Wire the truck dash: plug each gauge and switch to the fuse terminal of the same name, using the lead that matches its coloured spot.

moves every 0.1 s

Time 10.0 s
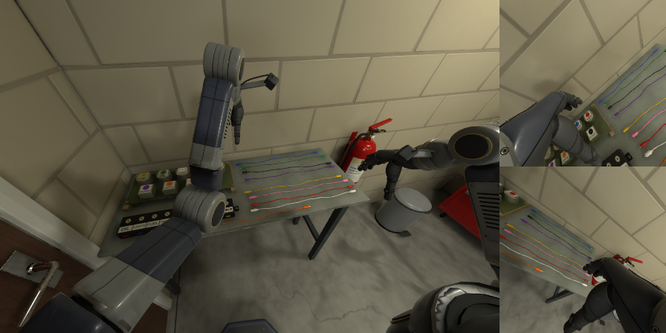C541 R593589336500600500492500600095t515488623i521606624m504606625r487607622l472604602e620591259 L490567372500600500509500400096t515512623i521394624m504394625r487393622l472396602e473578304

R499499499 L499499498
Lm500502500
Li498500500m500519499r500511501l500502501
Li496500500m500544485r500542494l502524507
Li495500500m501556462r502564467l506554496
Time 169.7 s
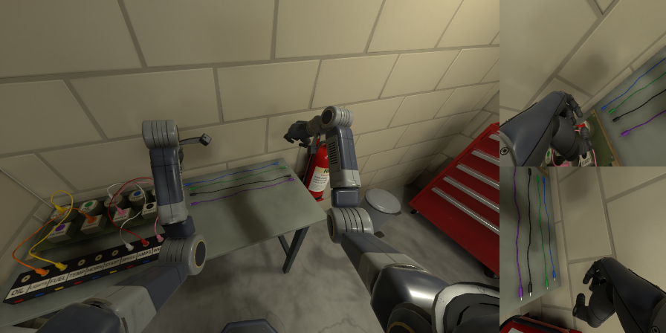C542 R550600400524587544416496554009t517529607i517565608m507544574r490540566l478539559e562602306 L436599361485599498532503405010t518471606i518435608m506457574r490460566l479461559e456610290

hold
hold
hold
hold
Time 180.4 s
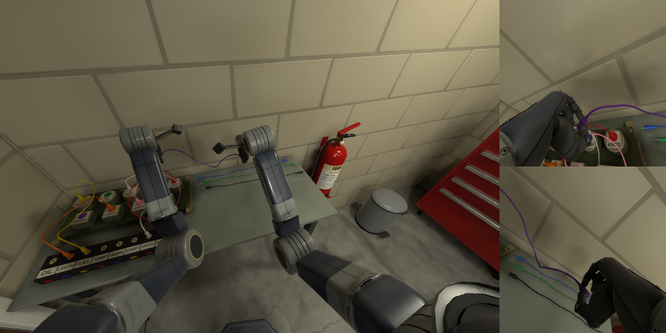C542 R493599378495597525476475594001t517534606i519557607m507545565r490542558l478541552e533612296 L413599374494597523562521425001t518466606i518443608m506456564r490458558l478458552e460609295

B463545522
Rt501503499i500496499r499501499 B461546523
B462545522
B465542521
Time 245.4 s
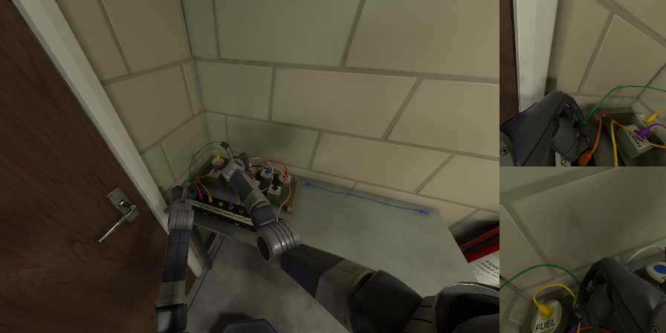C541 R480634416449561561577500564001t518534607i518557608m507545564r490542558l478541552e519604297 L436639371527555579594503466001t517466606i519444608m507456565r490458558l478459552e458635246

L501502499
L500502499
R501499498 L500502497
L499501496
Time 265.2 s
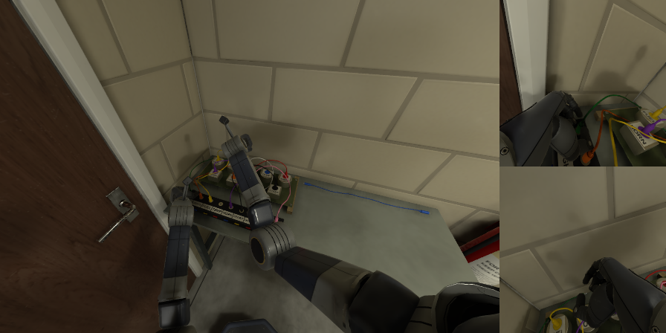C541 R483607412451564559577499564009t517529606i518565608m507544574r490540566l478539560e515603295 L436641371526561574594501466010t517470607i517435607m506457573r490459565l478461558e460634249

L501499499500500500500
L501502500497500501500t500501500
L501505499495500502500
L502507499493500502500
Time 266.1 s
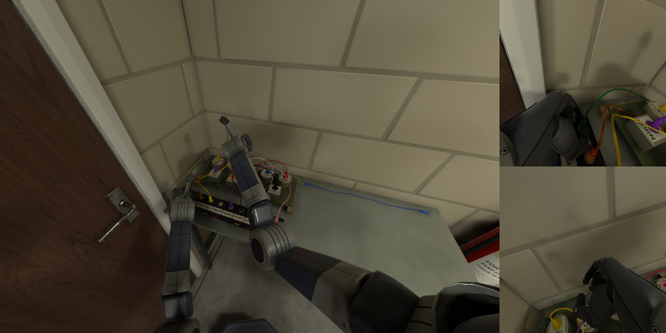C541 R483607412451564559577499564009t517529606i518565608m507544574r490540566l478539560e515603295 L436644370525569568594500466009t517469606i518435607m506457574r490460566l479461559e461634252

hold
Lt500504501
hold
L504499500t500500501i500504500
L505499501t500498501i500505500
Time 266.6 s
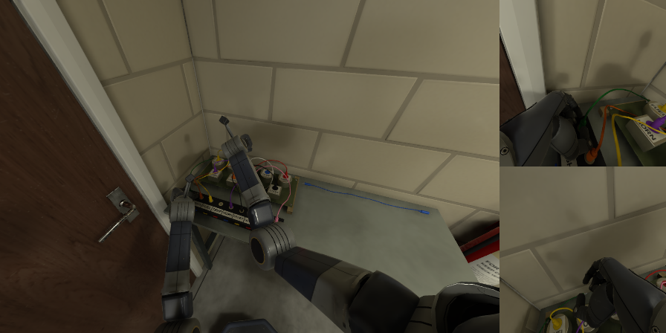C541 R483607412451564559577499564009t517529606i518565608m507544574r490540566l478539560e515603295 L436644370525569568594500466009t517470606i518436607m506457574r490460566l479461559e461634252

L506500501
Lt501497500i501505500
Li501505500
Lt501498500i501505500
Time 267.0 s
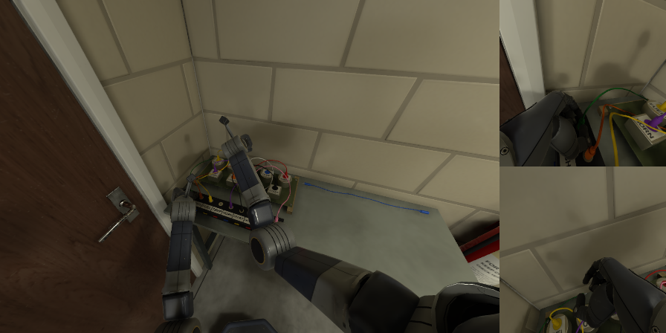C541 R483607412451564559577499564009t517529606i518565608m507544574r490540566l478539560e515603295 L436644370525569568594500466002t517466606i519441608m506457574r490460566l479461559e461634252

Lt500502500i500501499
L503499500t501495497i501506496m500500499r500500499l500500499
L503498500t501488494i502512492m500500497r500500497l500500497
Lt502484491i503516489
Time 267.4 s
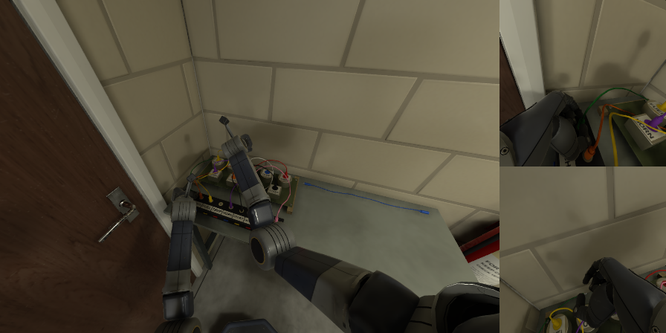C541 R483607412451564559577499564009t517529606i518565608m507544574r490540566l478539560e515603295 L437644370524570567594500466000t518465605i518442608m506457573r490460565l479461558e461634252

L503497500m500500497r500500497l501499497
L502496499t503484491i504518489m500500497r500500497l501499498
L502495499m500500497l501499498
L501494499t503485492m500500497r500500497l500500498
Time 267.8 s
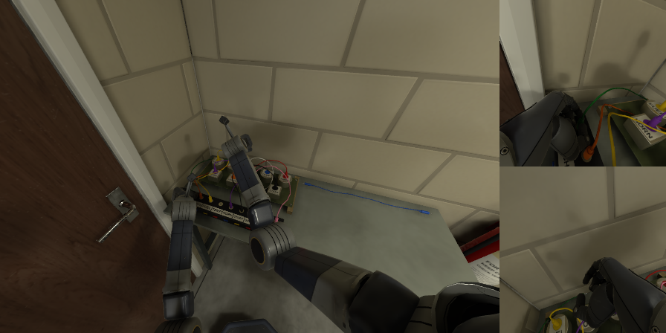C542 R483607412451564559577499564009t517529606i518565608m507544574r490540566l478539560e515603294 L437643370525570567594500466000t517464605i519443608m506457569r490460561l479460555e462633252

L502493499m500500497l500500498
L502492498m500500497r500499497l500500498
L502491498
L501491499t504484491m500500497r500499498l500499498
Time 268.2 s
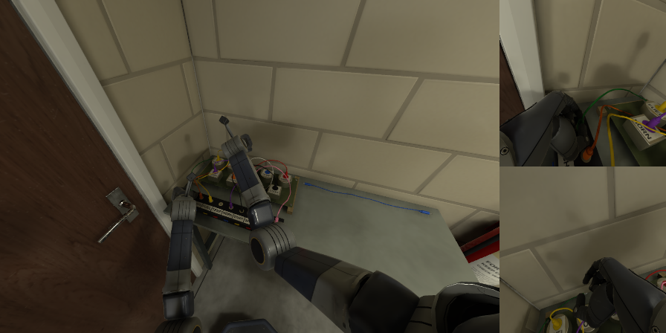C542 R483607411451564559577499564009t517529606i518565608m507544574r490540566l478539560e515603294 L437643370525569567594500466000t516464605i518443609m507457566r490459558l479460552e462633252

L501490499
L501490498
L500496497m500499499r500499499l500499499
L500498499
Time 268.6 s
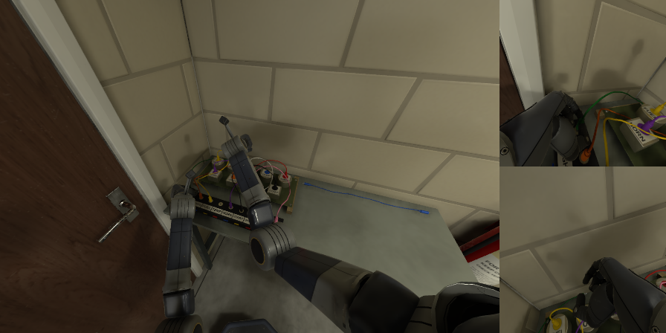C541 R483607412451564559577499564009t517529606i518565608m507544574r490540566l478539560e515603295 L437639371525569568594500466000t516464605i519444608m507456563r490459557l478459551e462633254

L500496499
L500494499r500499499
L500494499
L500496498
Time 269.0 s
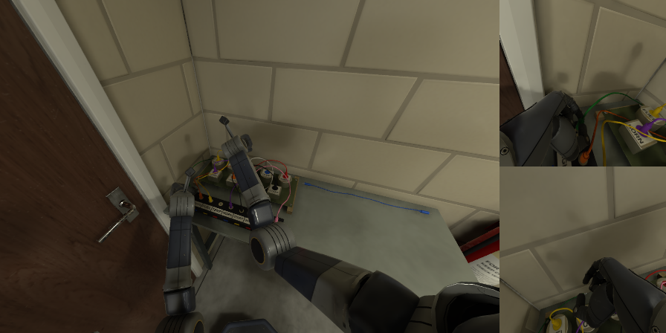C541 R483607412451564559577499564009t517529606i518565608m507544574r490540566l478539560e515603295 L437637371525569568594500466000t516464605i519444608m507456563r490457556l478458550e462633255

hold
hold
hold
hold
hold
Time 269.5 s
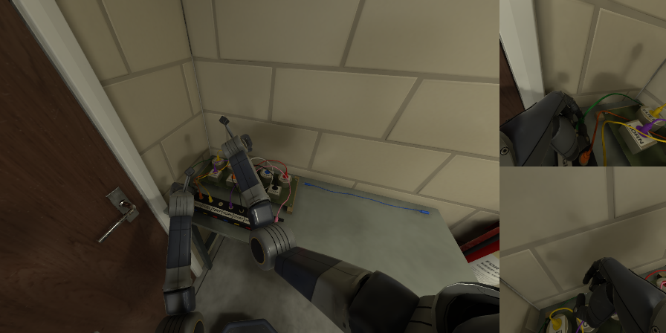C541 R483607412451564559577499564009t517529606i518565608m507544574r490540566l478539560e515603295 L437637371525569568594500466000t516464605i519444608m507456563r490457556l478458550e462633255

R504499496 L501489499
R507498492 L501477499
R510497489500499501500 L501466499
R513497487 L501459499
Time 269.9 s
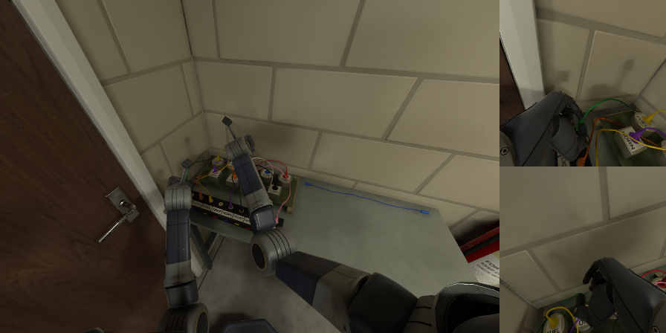C541 R487606408450564559576500565009t517529606i518565608m507544574r490540566l478539560e516606293 L437626371525569568594500466000t516464605i519444608m507456563r490457556l478458550e464631259

R515497485501499500500 L501457499
R516497484501499500500 L501456500
R517497483500499500500 L501456500500500501500
R517497483 L502456502501500503500
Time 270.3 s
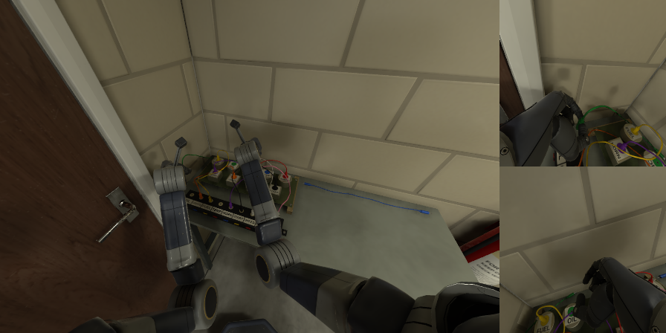C541 R494605402449563559575499566009t517529606i518565608m507544574r490540566l478539560e518612288 L437606371524569568594501466000t516464605i519444608m507456563r490457556l478458550e468625270

R517497482500499500500 L506459509502502508500
R517496482 L511462516504503513500
R518497483500499501500 L515466522505503517500
R517497483500498501500 L517469525506504520500
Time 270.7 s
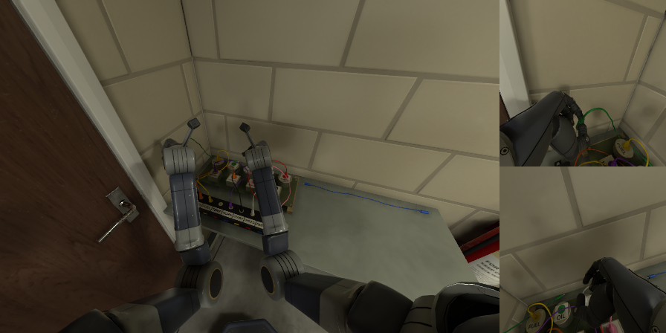C541 R501604394448563558574500567009t517529606i518565608m507544574r490540566l478539560e521618283 L442590379512570571590523462000t516464605i519444608m507456563r490457556l478458550e471619279

R517496483 L518471527507504522500
R517496483500499500500 L519471527507504522500
R518497483500499500500 L518471526507504521500t505485492i504517488m500499500
R518497482500499500500 L517472526507504521500
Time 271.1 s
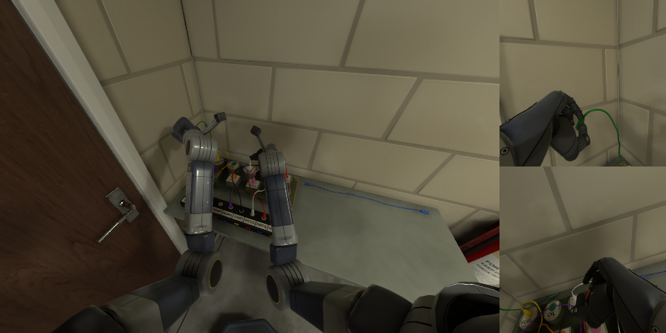C541 R509603387447563557573500568009t517529606i518565608m507544574r490540566l478539560e525622279 L449577392494564577574554461000t517464605i519444608m507455563r490457556l478458550e471615284

R517497482500499500500 L517472526507505522500
R517497483500499500500 L518472526507505522500
R517496483 L517472526507504521500
R517496483500498500500 L517472526507504521500
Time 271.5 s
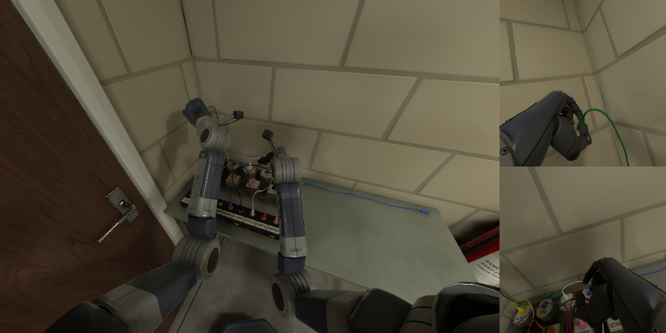C541 R516602379446563556572499569009t517529606i518565608m507544574r490540566l478539560e528625276 L456565405480551583549579463000t519464605i519444608m507455563r490457556l478458550e468609290

R516497482 L516472526507505521500
R516497482 L516472526506505521500
R517497483501499501500 L516472526506504521500
R517497483 L515472525507504521500
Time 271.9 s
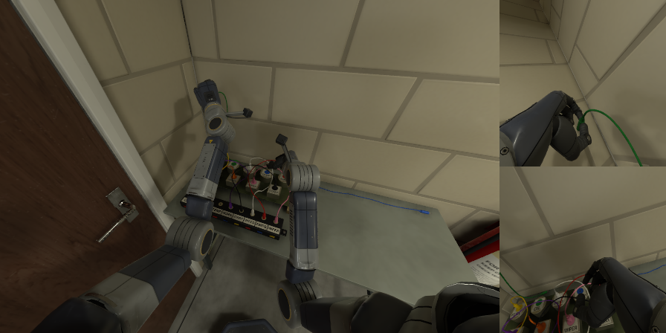C541 R524601372445562556571499571009t517529606i518565608m507544574r490540566l478539560e532628272 L463552418471535589517593469000t519464605i519444608m507455563r490457556l478458550e464601298

R517496482500499500500 L514471524507505520500
R516496482500498500500 L513469522506505518500
R516497483 L509464515504503513500
R517497483500499500500 L505459508502502507500
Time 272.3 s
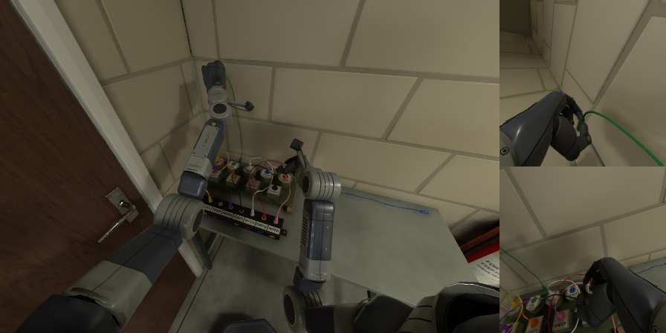C542 R531599364443561555569499572009t517529606i518565608m507544574r490540566l478539560e535630269 L468537427468522592493597475000t519464605i519444608m507455563r490457556l478458550e459588305

R517496482500499500500 L502455502501501503500
R517496482 L500454497e509470507
R517497482500499500500 L501455494501499500500t501485492e512472503
R517497483 L505459490e511475503
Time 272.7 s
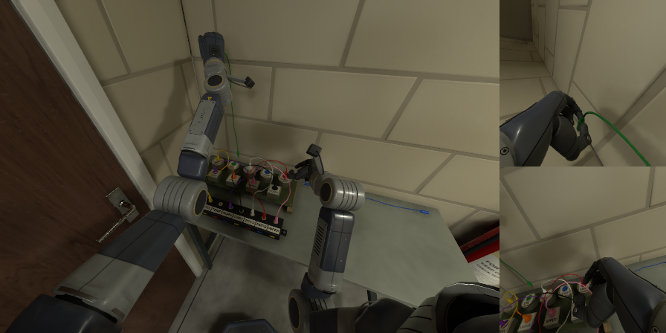C541 R539598357443561554568499573009t517529606i518565608m507544574r490540566l478539560e538632267 L469518427468520592491597476000t519464605i519444608m507455563r490457556l478458550e463575308

R516497483500498501500 L511469479500496500500e515489499
R517497482 L517479468500493500500e524503493
R517496482500499500500 L521486462500491500500e526509490
R517496482500499500500 L521490461500490500500
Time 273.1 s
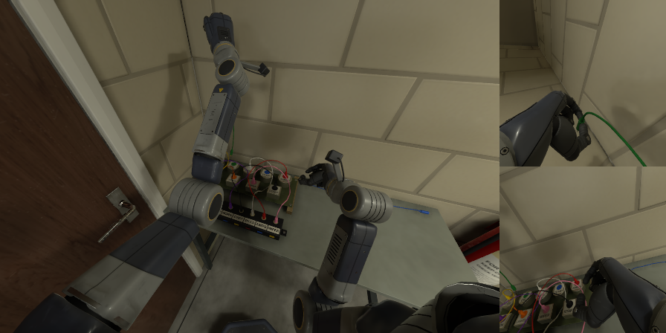C541 R546597350441561553567500574009t517529606i518565608m507544574r490540566l478539560e540633265 L476509413458521588494597475000t518464605i519444608m507455563r490457556l478458550e472574306

R516497483500499500500 L521493461500490500500
R516497483500499500500 L521493461501491500500
R515497483500499500500 L521492462501491500500
R514496484500499500500 L520492462500491500500
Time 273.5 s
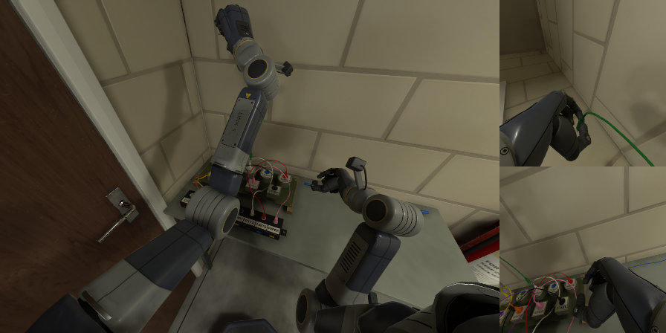C541 R554596342440561552566500575009t517529606i518565608m507544574r490540566l478539560e543633265 L486506397446520582497597475000t518464605i519444608m507455563r490457556l478458550e481577301

R513497486500499500500 L521492461500490499500
R512497488 L520492463500490499500
R510498489500499500500 L518492466500492500500
R507498491 L515494471500493500500
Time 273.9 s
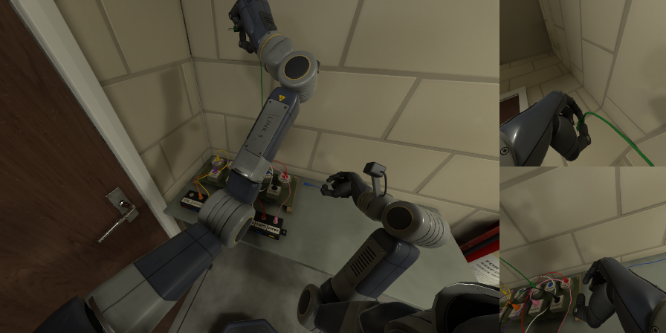C541 R558595338440561552565500576009t517529606i518565608m507544574r490540566l478539560e544633267 L493503383437520575501597475000t518464605i519444608m507455563r490457556l478458550e489576297

R505498493 L511495478500495500500
R503498494 L507496485500496500500
R501499496 L502498492
L499499496
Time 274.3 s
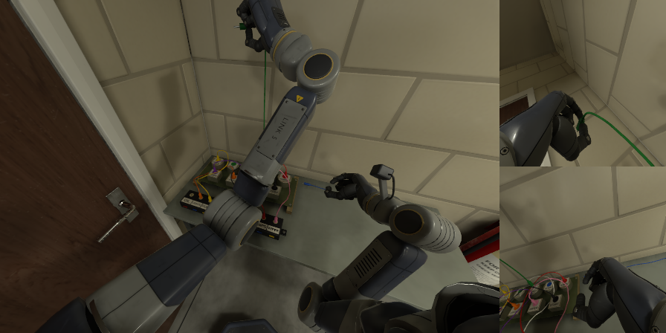C541 R560595336440561552565500576009t517529606i518565608m507544574r490540566l478539560e545633268 L497502376433520571502597475000t518464605i519444608m507455563r490457556l478458550e492574295

hold
Li504517487
hold
hold
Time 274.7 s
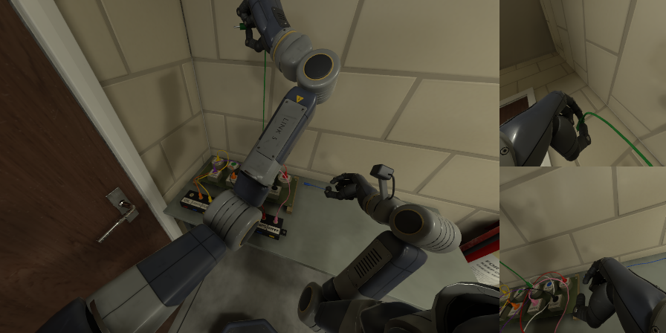C541 R560595336440561552565500576009t517529606i518565608m507544574r490540566l478539560e545633268 L497502376433520571502597475000t518464605i519444608m507455563r490457556l478458550e492574295

hold
hold
R499498498 L498499498
L497499498
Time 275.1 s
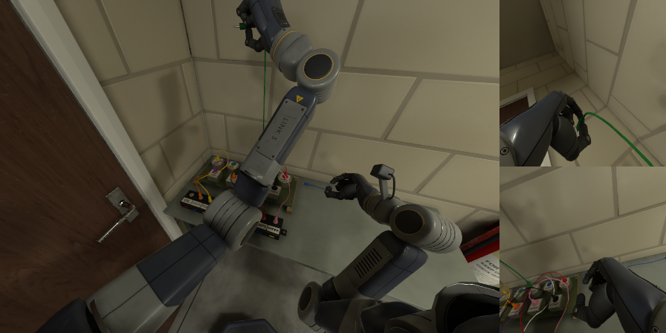C541 R560594336439561552565500576009t517529606i518565608m507544574r490540566l478539560e545633268 L497502376433520571502597475000t518464605i519444608m507455563r490457556l478458550e492574295

hold
hold
hold
hold
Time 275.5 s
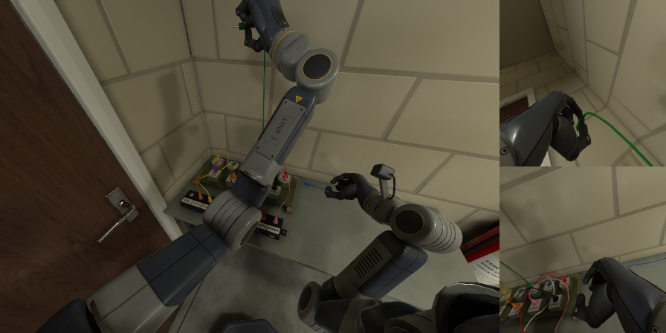C541 R560594336440561552565500576009t517529606i518565608m507544574r490540566l478539560e545632268 L497502376433520571502597475000t518464605i519444608m507455563r490457556l478458550e492574295

B498499496
B492497485
L500499497 B484495470
B476493455
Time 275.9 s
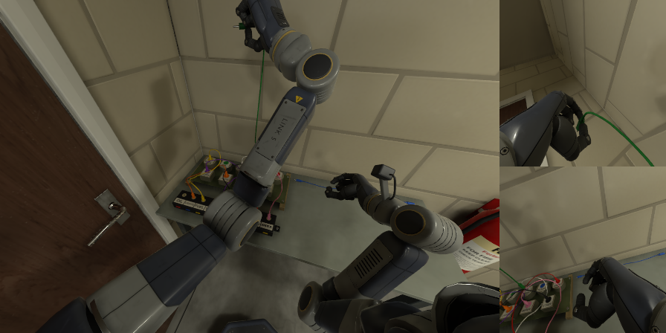C542 R561594335440561551565500576009t517529606i518565608m507544574r490540566l478539560e546632266 L497503375433521571502597474000t518464605i519444608m507455563r490457556l478458550e493574293

B470491443
R501499496 B466489436
B464489432
B465490432
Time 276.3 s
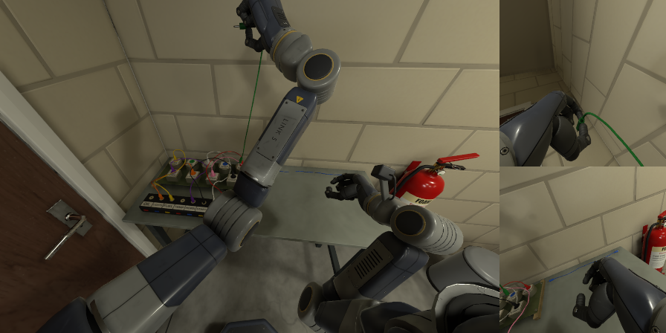C541 R560595336439561552565500576009t517529606i518565608m507544574r490540566l478539560e542633271 L497502375433520571502597475000t518464605i519444608m507455563r490457556l478458550e489574296

B467491436
B471491445
B477493456
B484495470
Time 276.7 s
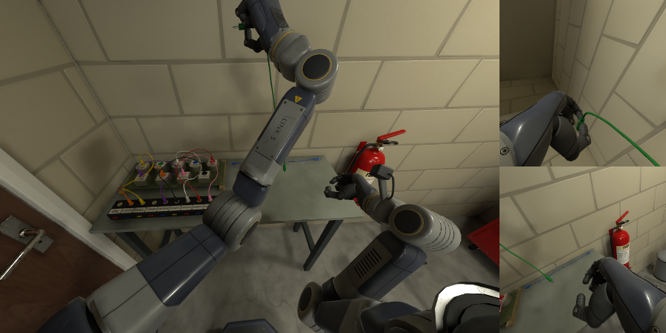C541 R560594336439560552565500576009t517529606i518565608m507544574r490540566l478539560e543633270 L496502376433520571502597475000t518464605i519444608m507455563r490457556l478458550e490575297

B493498485
hold
Lt501485493
hold
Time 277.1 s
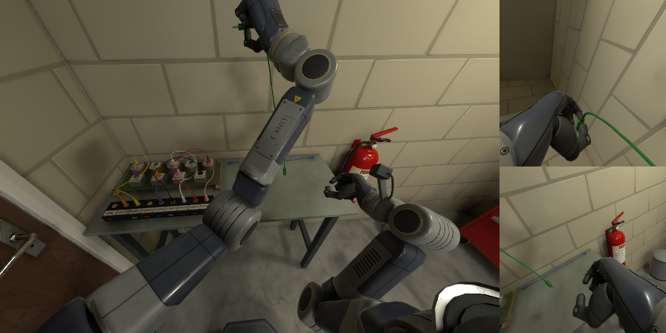C542 R560595336440561551565500576009t517529606i518565608m507544574r490540566l478539560e545633267 L496503376433521571502597474000t517464605i519444608m507455563r490457556l478458550e492574295

hold
hold
L501498496500500500500
hold
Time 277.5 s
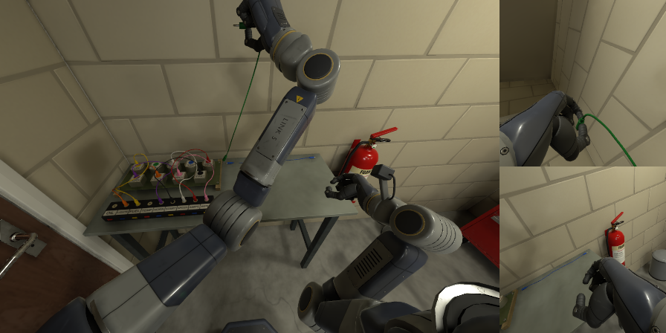C541 R560594336440561552565500576009t517529606i518565608m507544574r490540566l478539560e544633268 L497502376433520571502597474000t517464605i519444608m507455563r490457556l478458550e492574295

L497500500
hold
hold
hold
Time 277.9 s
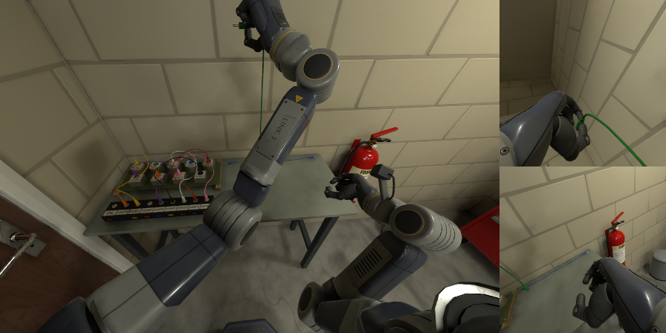C541 R560595336439561552565500576009t517529606i518565608m507544574r490540566l478539560e545633268 L497502376433521571502597474000t517464605i519444608m507455563r490457556l478458550e492574295

hold
hold
hold
hold
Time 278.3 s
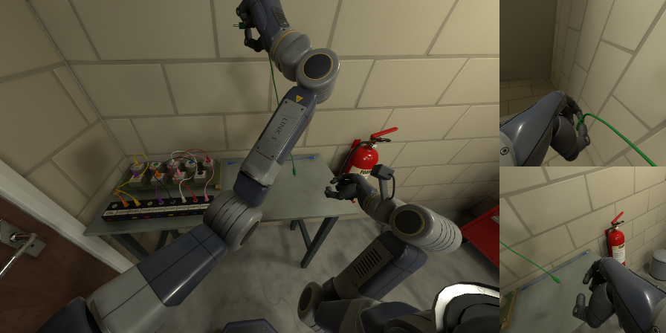C541 R560594336440561552565500576009t517529606i518565608m507544574r490540566l478539560e545633268 L497502376433520571502597474000t517464605i519444608m507455563r490457556l478458550e492574295

hold
hold
hold
hold
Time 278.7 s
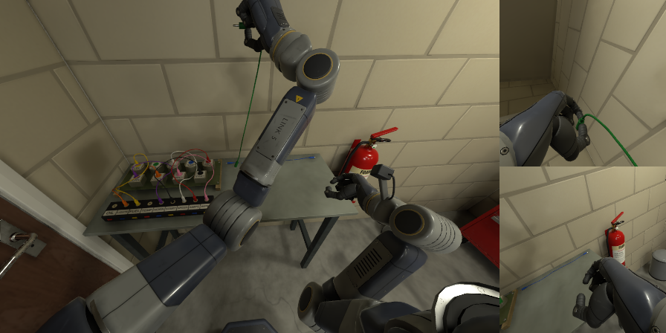C541 R560594336439561552565500576009t517529606i518565608m507544574r490540566l478539560e545633268 L497502376433520571502597474000t517464605i519444608m507455563r490457556l478458550e492574295

hold
hold
hold
hold
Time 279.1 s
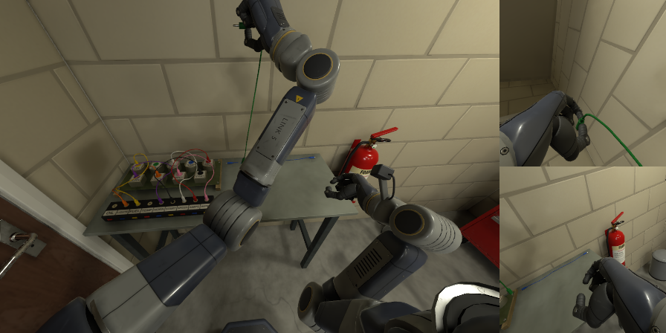C541 R560594336439561552565500576009t517529606i518565608m507544574r490540566l478539560e545633268 L497502376433520571502597474000t517464605i519444608m507455563r490457556l478458550e492574295

hold
hold
hold
hold
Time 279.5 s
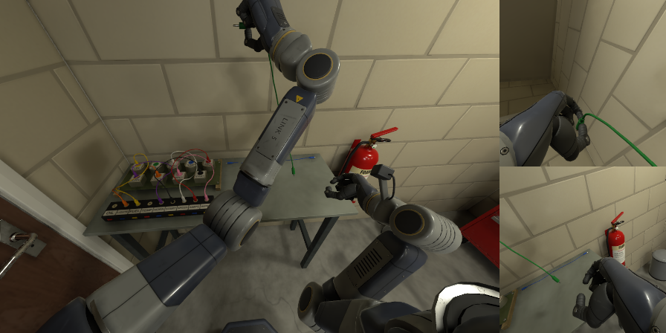C541 R560594336439561552565500576009t517529606i518565608m507544574r490540566l478539560e545633268 L497502376433520571502597474000t517464605i519444608m507455563r490457556l478458550e492574295

hold
hold
hold
hold
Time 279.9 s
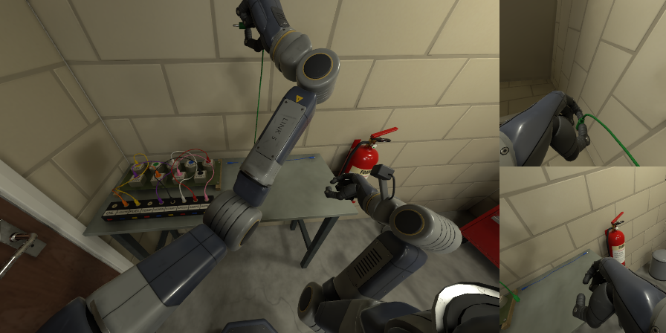C541 R560594336439561552565500576009t517529606i518565608m507544574r490540566l478539560e545633268 L497502376433520571502597474000t517464605i519444608m507455563r490457556l478458550e492574295

Lt504485493i504517486
hold
hold
hold
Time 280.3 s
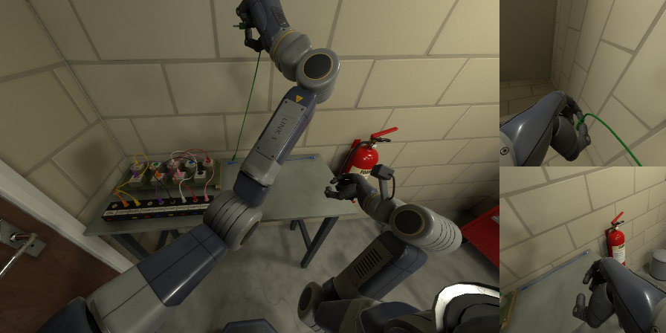C541 R560594336439561552565500576009t517529606i518565608m507544574r490540566l478539560e545633268 L497502376433520571502597474000t518464605i519444607m507455563r490457556l478458550e492574295

hold
hold
hold
hold
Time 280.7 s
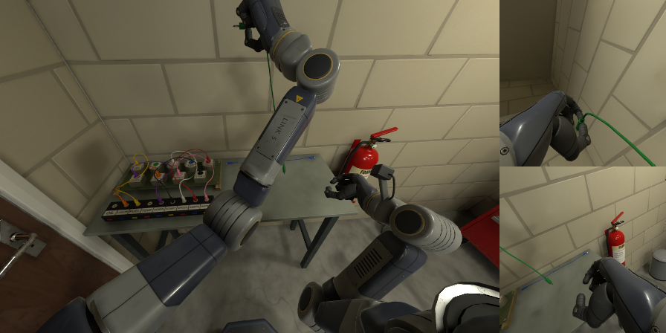C541 R560594336439561552565500576009t517529606i518565608m507544574r490540566l478539560e545633268 L497502376433520571502597474000t518464605i519444607m507455563r490457556l478458550e492574295

hold
hold
hold
hold
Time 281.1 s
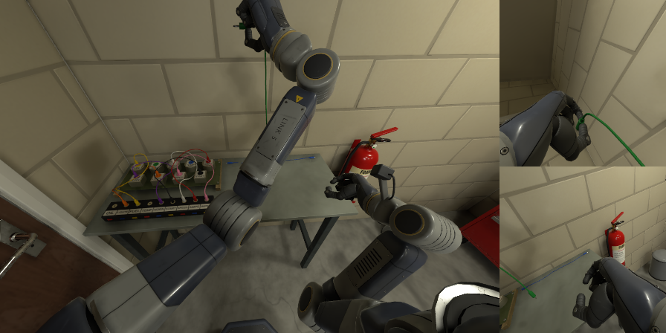C541 R560594336439561552565500576009t517529606i518565608m507544574r490540566l478539560e545633268 L497502376433520571502597474000t518464605i519444607m507455563r490457556l478458550e492574295

hold
hold
hold
hold
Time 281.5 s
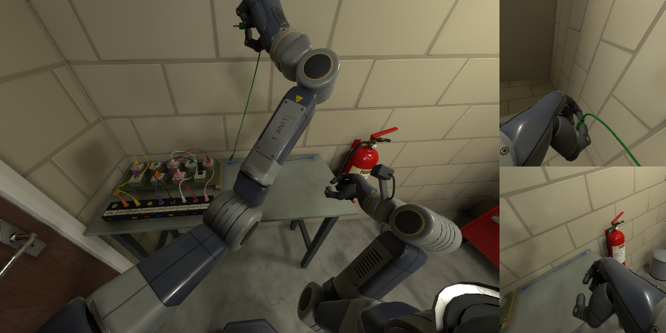C541 R560594336439561552565500576009t517529606i518565608m507544574r490540566l478539560e545633268 L497502376433520571502597474000t518464605i519444607m507455563r490457556l478458550e492574295

hold
hold
hold
hold
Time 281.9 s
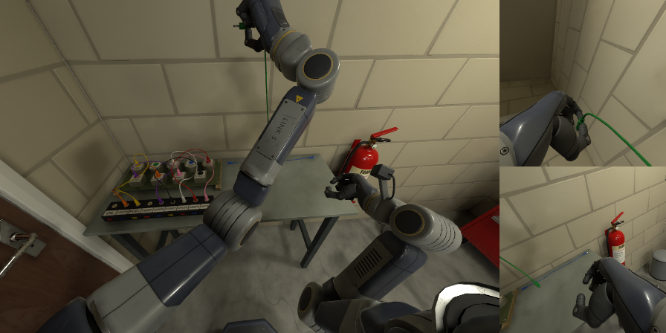C541 R560594336439561552565500576009t517529606i518565608m507544574r490540566l478539560e545633268 L497502376433520571502597474000t518464605i519444607m507455563r490457556l478458550e492574295

hold
hold
L498509498
L498520498
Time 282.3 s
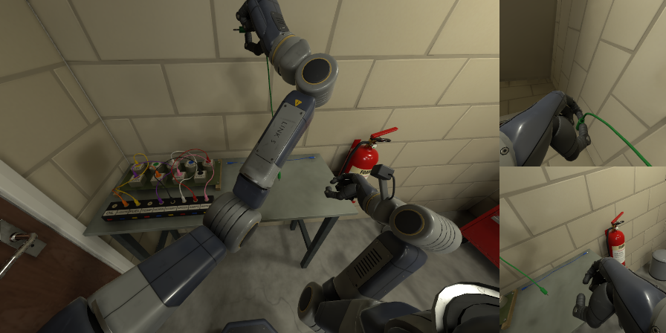C541 R560594336439561552565500576009t517529606i518565608m507544574r490540566l478539560e545633268 L497505376433521571502597474000t518464605i519444607m507455563r490457556l478458550e492576295

L498530499
L497535499
L497537499
L497536498
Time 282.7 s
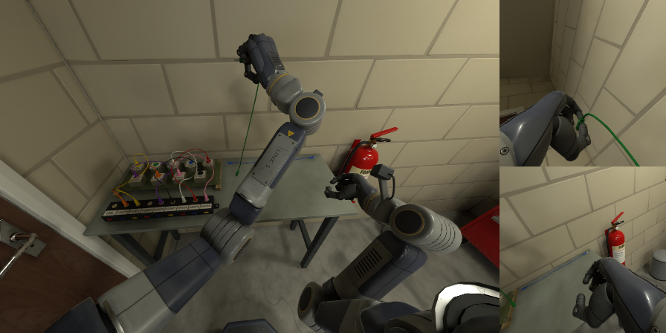C541 R560594336439561552565500576009t517529606i518565608m507544574r490540566l478539560e545633268 L496521376433520571502597474000t518464605i519444607m507455563r490457556l478458550e488588293

L497536498
L498536499
L498534499
L497530498
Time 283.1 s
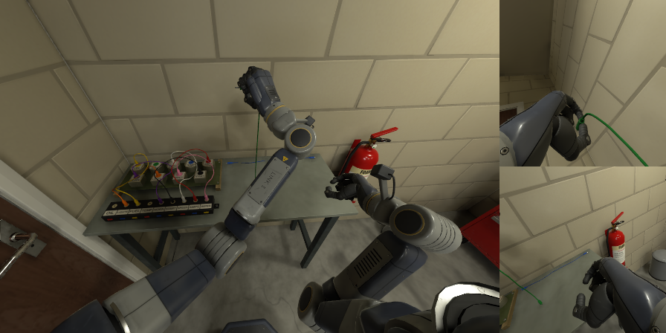C541 R560594336439561552565500576009t517529606i518565608m507544574r490540566l478539560e545633268 L496536376433520571502597474000t518464605i519444607m507455563r490457556l478458550e484598290

L497522498
L498515499
L499507499e501504496
hold
